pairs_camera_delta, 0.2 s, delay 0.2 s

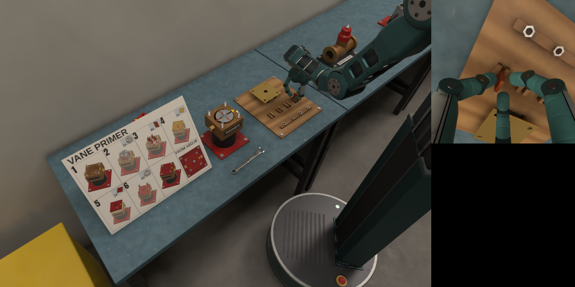R 351 -216 1317, 2 62 78, -78 50 -38, 23, tips 0 -19 153, 17 10 153, -18 10 152. Base. Camera 950, -2 -62 -78

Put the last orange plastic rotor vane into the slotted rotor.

position x=+0 y=+0 z=+0 grip=-14 thumb thumb_x=+0 thumb_y=+8 thumb_z=+0 index index_x=-7 index_y=-4 index_z=+0 middle middle_x=+6 middle_y=-3 middle_z=+0 | base forward=+0 left=+0 turn_left=+0.0
